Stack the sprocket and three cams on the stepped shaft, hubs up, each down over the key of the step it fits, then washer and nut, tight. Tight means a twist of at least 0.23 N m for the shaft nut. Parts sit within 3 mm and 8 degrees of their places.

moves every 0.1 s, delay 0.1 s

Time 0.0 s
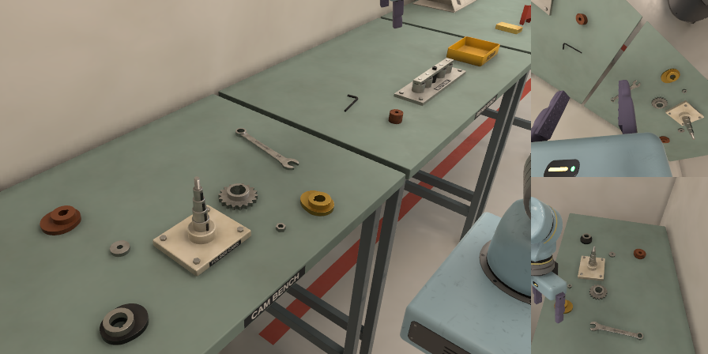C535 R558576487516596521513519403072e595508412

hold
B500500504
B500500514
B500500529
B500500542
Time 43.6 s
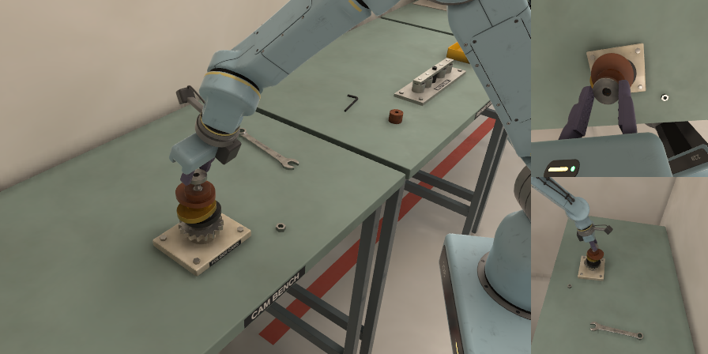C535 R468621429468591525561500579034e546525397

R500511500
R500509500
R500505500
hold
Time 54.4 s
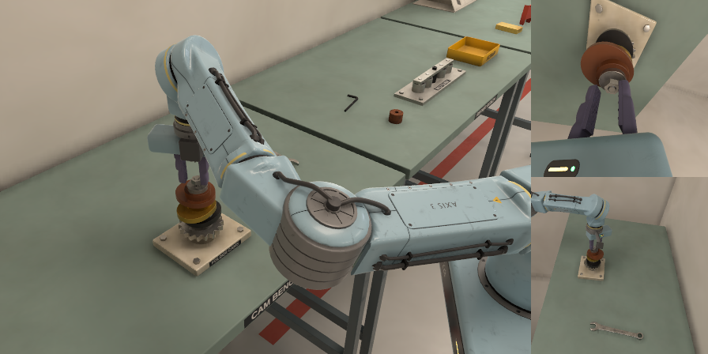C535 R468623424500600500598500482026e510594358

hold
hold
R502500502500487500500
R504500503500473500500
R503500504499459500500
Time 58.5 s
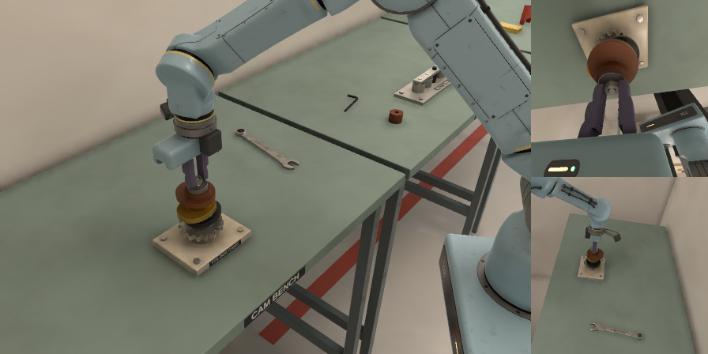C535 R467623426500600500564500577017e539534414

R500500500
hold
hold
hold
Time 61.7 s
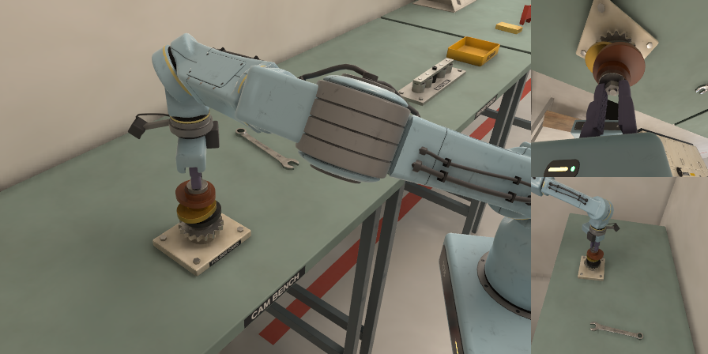C535 R466624427500600500504500600016e518563365

R504499497500559500500
R503499496501558500500
R502499496501551500500
R501499496501540500510
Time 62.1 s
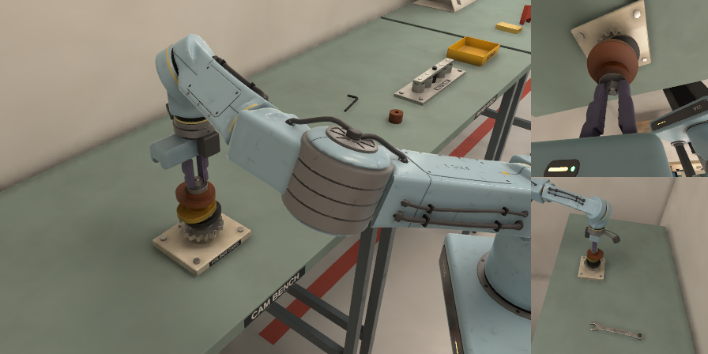C535 R468624426500600500580500561016e514576360

R500499497500524500500
R500500498500509501500
hold
R499501499
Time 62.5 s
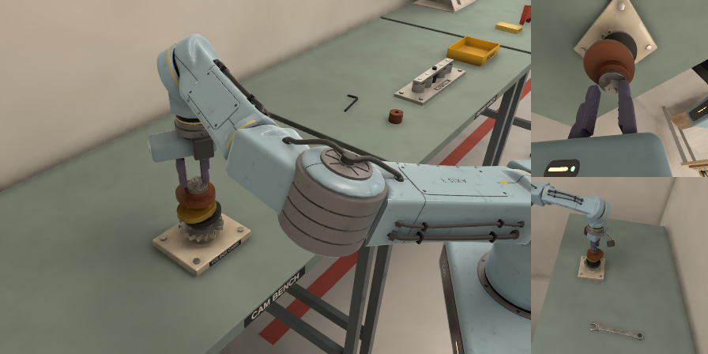C535 R468623425500600500594500534026e513582358

hold
hold
R500501502499481500500
R501501504499462499500
R499501506500450499500
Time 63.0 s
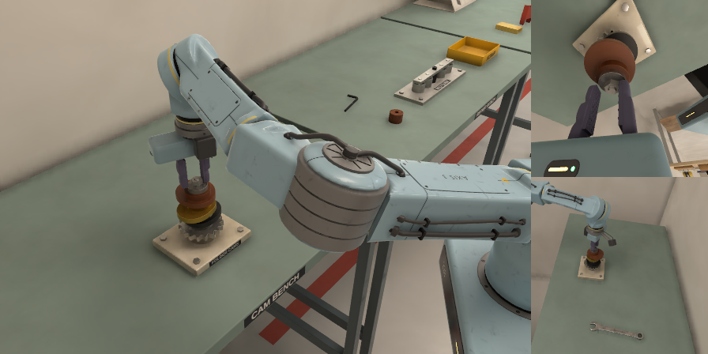C535 R468624426500600500586500551026e513580358

R497500505500443500500e506474511
R495500504499441500500
R494500502499441500500
R494499501500441500500
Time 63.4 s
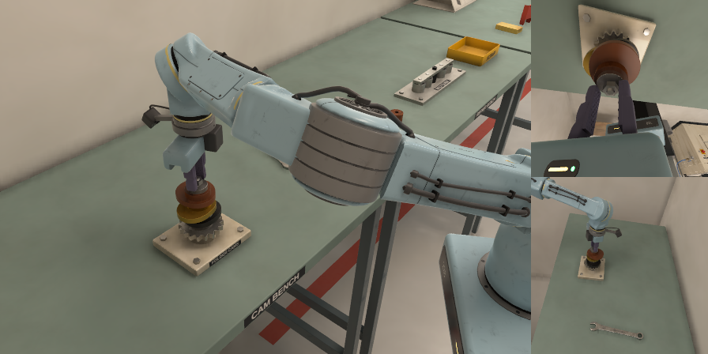C535 R466624428500600500519500598026e516569363

R493499499500441500500
R494500498500441500500e507479515
R495500497499440500500e508480514
R496500494500441499500
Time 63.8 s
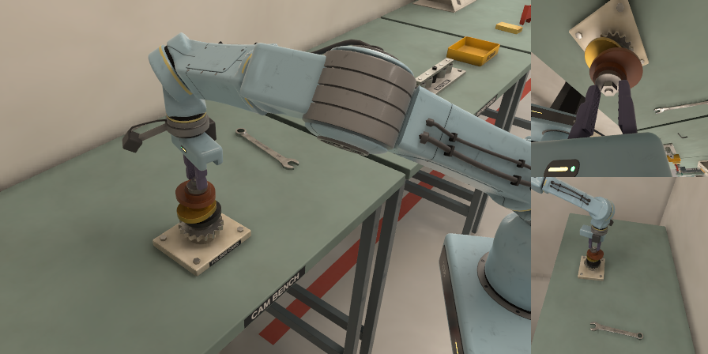C535 R464624427500600500435500576026e520558370

R497500494500441500500
R498500494500441500500
R500499495500441499500
R501500494500442499500e509485515
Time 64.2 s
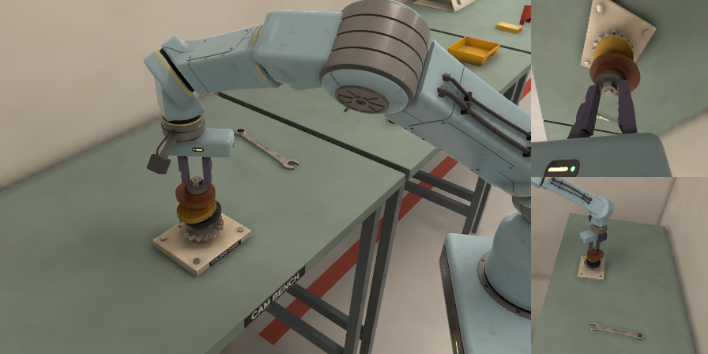C535 R463624425500600500400500496026e524549377

R502500494499442500500e510486514
R504500494499442500500
R505499496500441500500
R506500497500441500500
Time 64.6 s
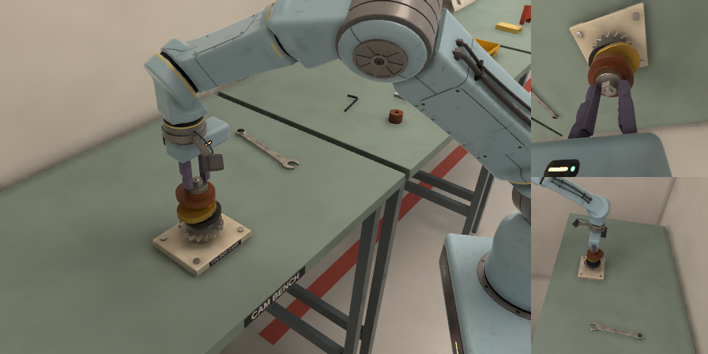C535 R464624422500600500440499420026e528542384

R506500498500441499500
R507500500500441499500
R507500501500442500500e509490518
R506500503499442500500e508492517
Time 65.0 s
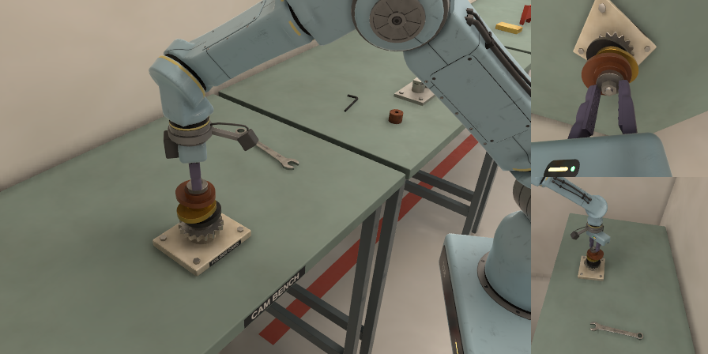C535 R467624421500600500525500403026e533536393

R505500504499441500500
R504500505500442500500
R503499505500444500500
R502500506499445500500
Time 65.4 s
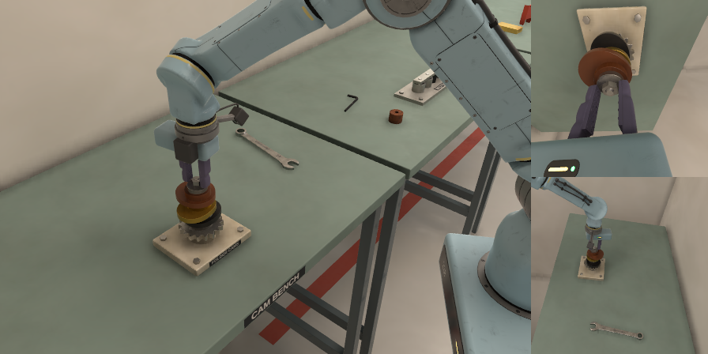C535 R469624423500600500591500459026e536533401

R501501507499446500500
R498500505500458500500
R496499501500473500474
R497500500500487500500
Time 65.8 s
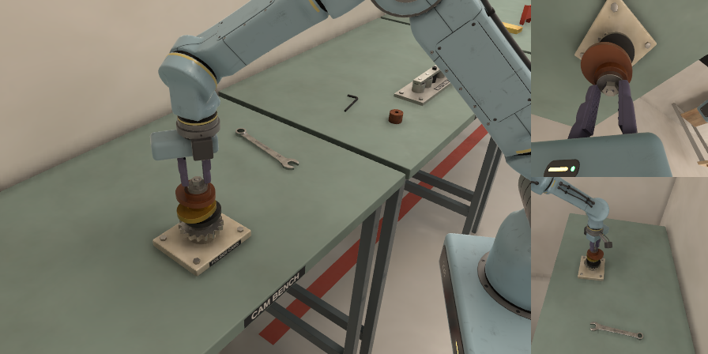C535 R468623425500600500596500527026e538533410

R499501500500495500500
hold
hold
hold
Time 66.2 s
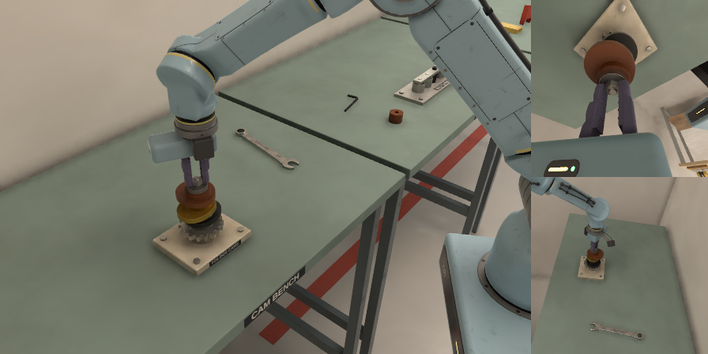C535 R468623425500600500594500535016e538533411

hold
hold
R500501499500513500500
R500501498500527500500e497501488
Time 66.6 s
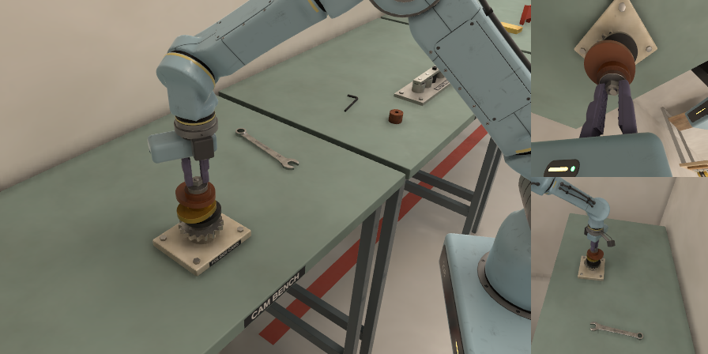C535 R468623425500600500595500533016e538533411

R500501497500540500500
R499501496500551500500
R498501496500556500500
R498501497500556500500
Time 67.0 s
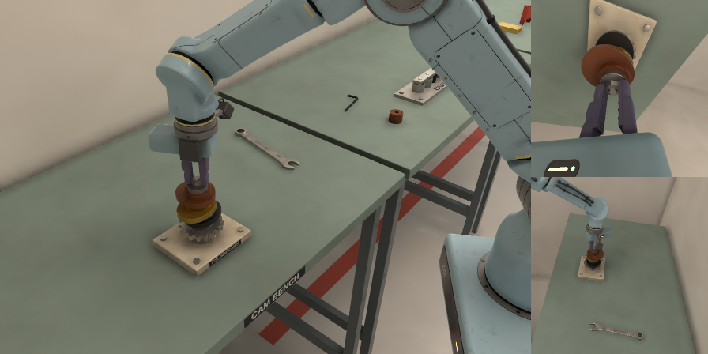C535 R468624424500600500595500468016e537534405

R497501497500557500500e493504478
R496501498501558500500
R496501498501559500500
R495501499501560500500
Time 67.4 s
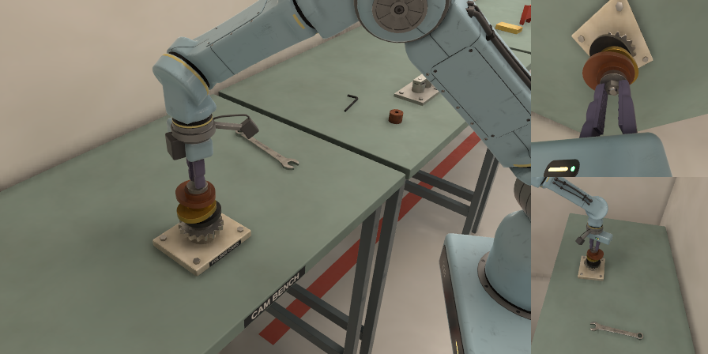C535 R467624423500600499537499407016e534535396

R495500500501559500500
R495500501501559500500
R496500502501559500500e490513478
R496500503501559500500e489515477
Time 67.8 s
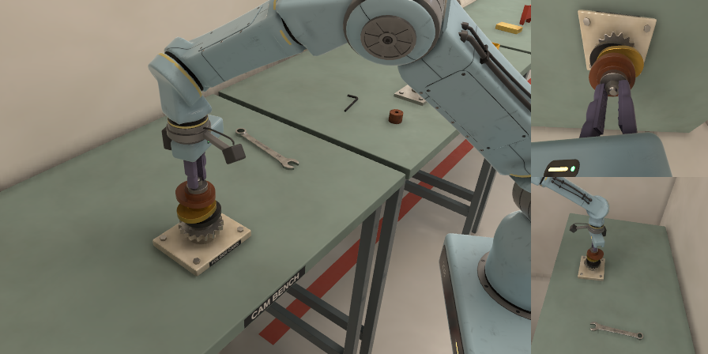C535 R465624423500600499450499413016e531539388

R497500503501558500500e489516479
R498500504501558500500
R499500504501559500500
R500500504501560500500
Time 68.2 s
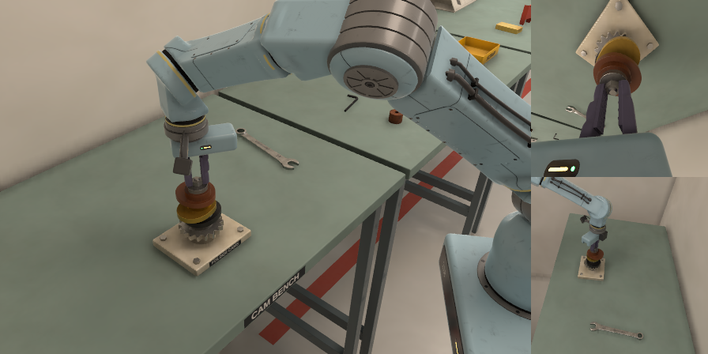C535 R464624424500600500401500484016e526545379

R501500504501559500500
R502500503500559500500e489522482
R503500503500559500500
R503500502501558500500
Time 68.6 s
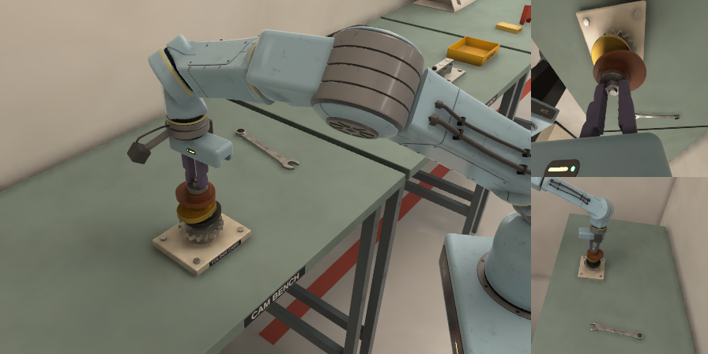C535 R464624426500600500426500567016e522554372

R504500501501559500500
R504500500501559500500
R504500499500559500500e491528485
R504500498501558501500e491530485
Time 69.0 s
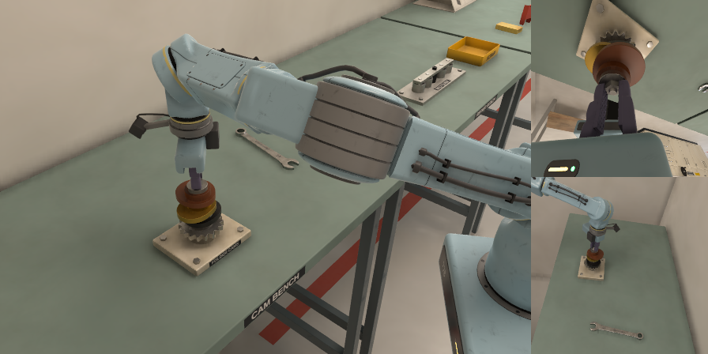C535 R466624427500600500506500600016e518563365

R503500497501559500500e492530487
R503500496501559500500
R502500496500550500500
R501500496500537500510
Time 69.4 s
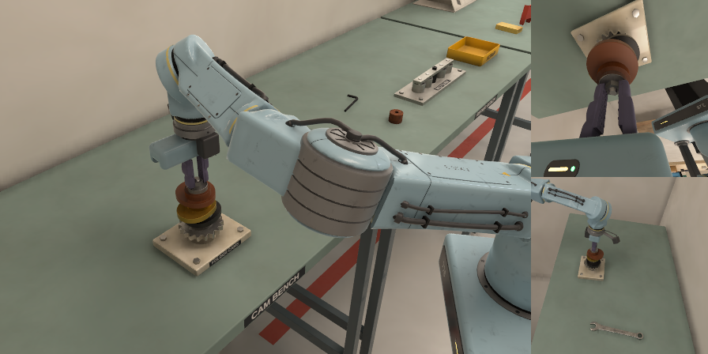C535 R468624426500600500581500559016e514576360

R500500497501522500500
R500500498500508500500
hold
hold
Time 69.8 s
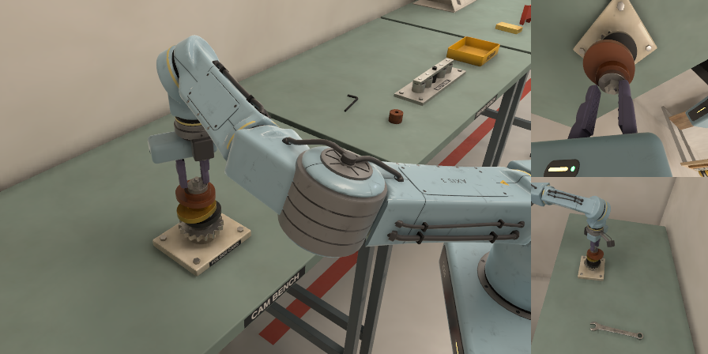C535 R468624425500600500594500534026e513582358

hold
R500501502500481500500
R501501504500462500500
R499500506499450500500
R497500506499444500500e506473512
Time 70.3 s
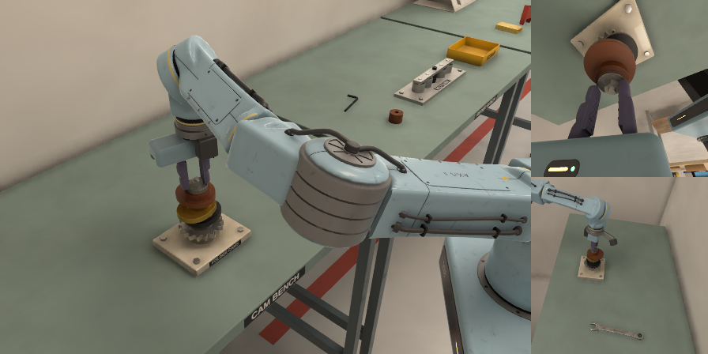C535 R468624426500600500581500558026e514577359

R495500504500440500500e506474513
R493500501500440500500e507474513
R493499501499441500500e508474515
R494500500499442500500
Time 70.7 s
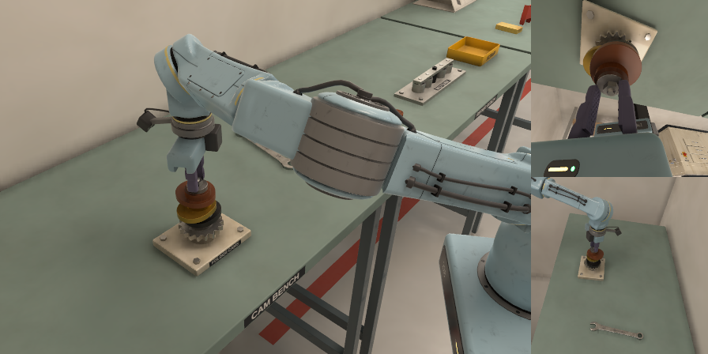C535 R466624428500600500507500600026e517566364

R494500498500441500500
R495499496500441500500
R496499495500442500500
R497500494500442499500e508483514
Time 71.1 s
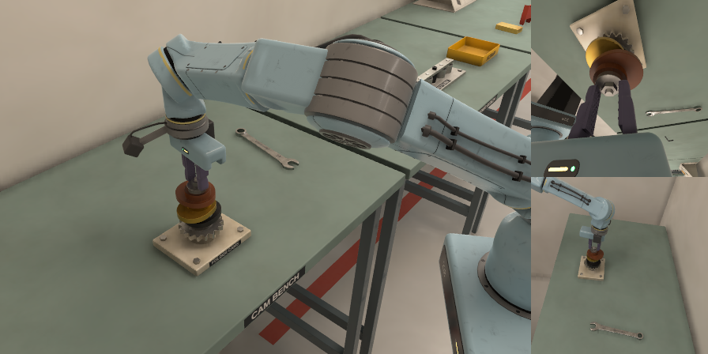C535 R464624427500600500427500568026e521555372

R498500494500441499500e508484514
R499500494500440500500e510483515
R502500494499441500500e511483516
R503500494499441499500
